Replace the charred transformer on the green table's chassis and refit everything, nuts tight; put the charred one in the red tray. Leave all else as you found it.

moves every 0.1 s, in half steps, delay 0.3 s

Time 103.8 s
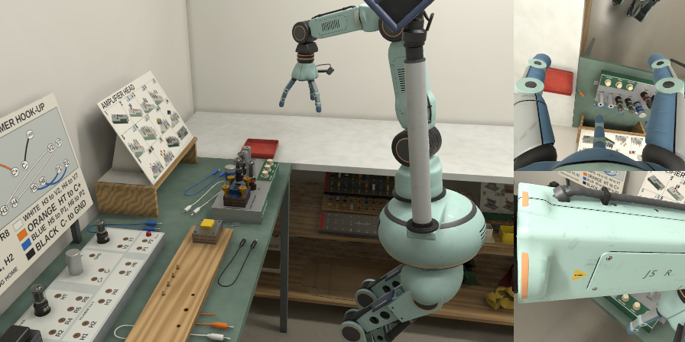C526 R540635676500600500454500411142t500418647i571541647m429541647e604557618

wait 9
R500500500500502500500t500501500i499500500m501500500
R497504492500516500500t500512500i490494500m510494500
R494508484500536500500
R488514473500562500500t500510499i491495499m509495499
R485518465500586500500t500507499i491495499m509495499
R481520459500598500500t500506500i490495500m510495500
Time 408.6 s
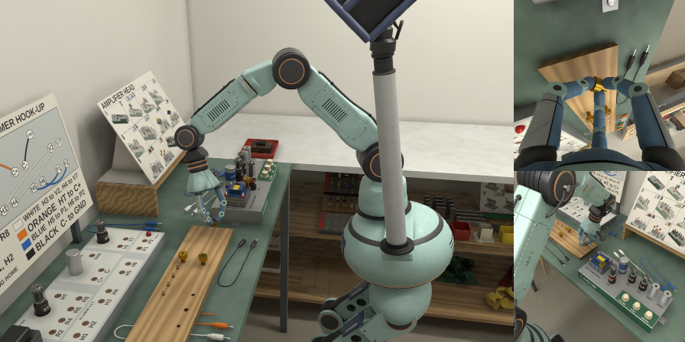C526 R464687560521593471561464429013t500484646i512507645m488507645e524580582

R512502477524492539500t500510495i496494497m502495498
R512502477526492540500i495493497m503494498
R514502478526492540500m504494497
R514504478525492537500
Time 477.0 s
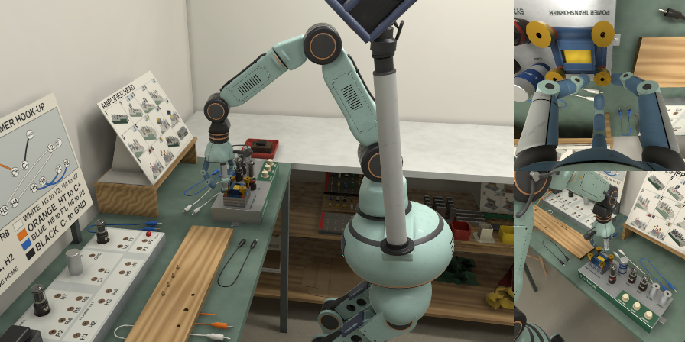C526 R468675591500600500434500425035t500475646i523513647m478512647e543566587

R540500547
R503502571t500501500
R461502557m503489499
R435500519m506489498
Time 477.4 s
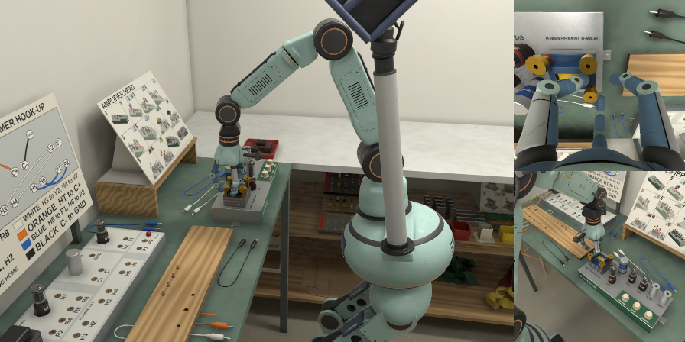C526 R478675586499600500434499424038t500475647i522513647m476520648e549563585

R442500467m502496499
R466502434i487507499m499498500
R515502439i484504497m499500500
R561500462i496500499m499501500
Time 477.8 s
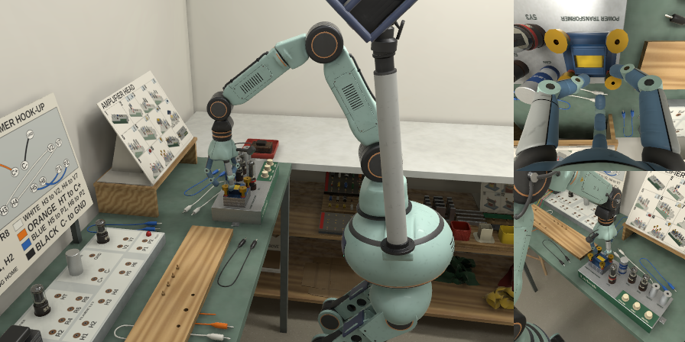C526 R470675594501600499435500424041t500475647i537505648m480513647e544566588

R572502500t500512497
R548500546t500508498
R498502567t500502500
R459502563t500499500i501500500m501489499
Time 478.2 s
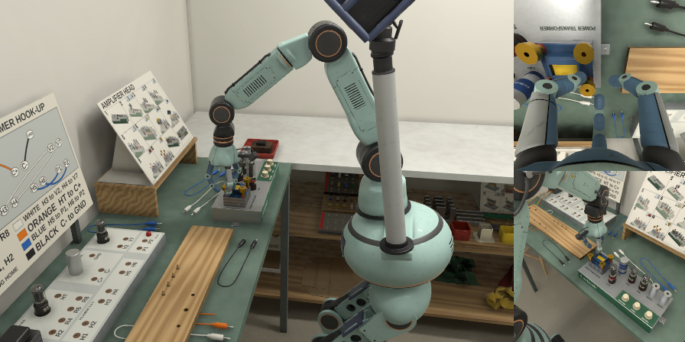C526 R475675584500600500435500424035t500472647i520513646m479512647e546564585

R439500519m503486498
R438498468t500499500m501495499
R468500435i488506499m499498500
R516502435i485504498
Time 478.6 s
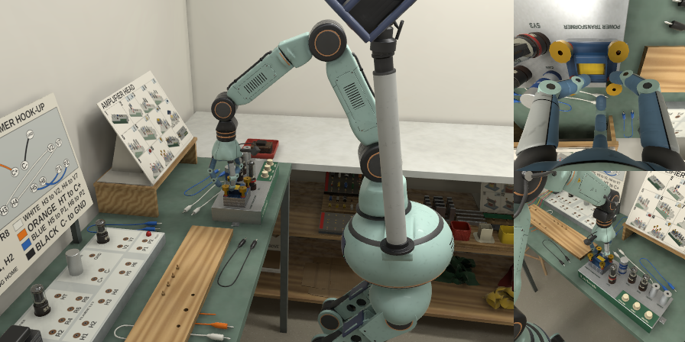C526 R473675596500600499434499424039t500476646i530509648m479515647e547564588

R559500467i496501500
R578502498t500513497
R545500542t500508498i501500500
R498502572t500502500
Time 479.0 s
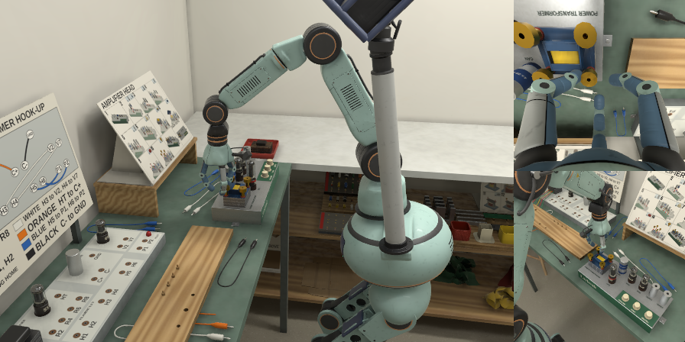C526 R470675586500600500435500424040t500465649i521513646m479512646e543566585

R458502560t500499500m501489499
R436500521i501500500m503486498
R442500467t500499500m501495499
R464502433i487506499m499498500
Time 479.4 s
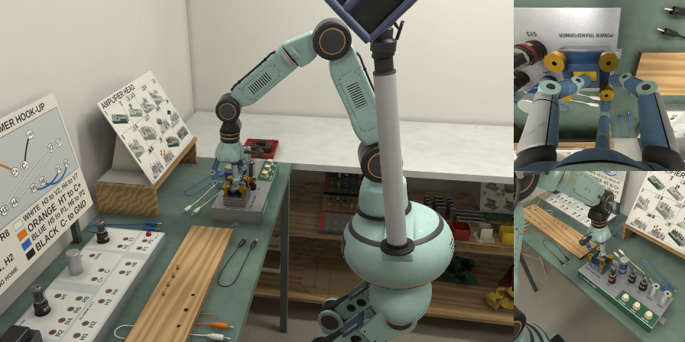C526 R476675594499600500435499424036t500476646i521513646m477519647e550563587

R515502439i485504498
R561500462i496500499
R572502500t500512498i500499500
R547500547t500508498
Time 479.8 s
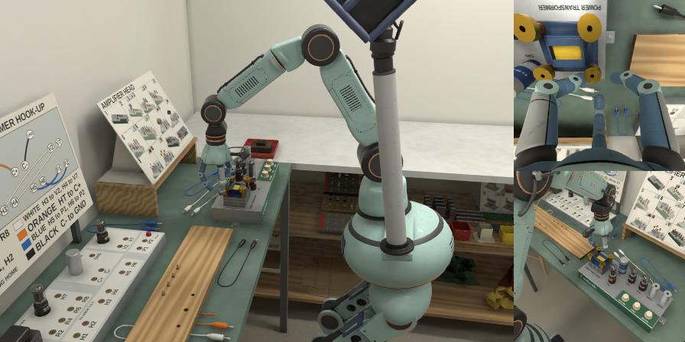C526 R467675587500600501435500424040t500467648i523513647m479512646e542567586

R497500569t500502499m500498500
R458502564t500499500m501489499
R439502519m503486499
R439500466m501495499
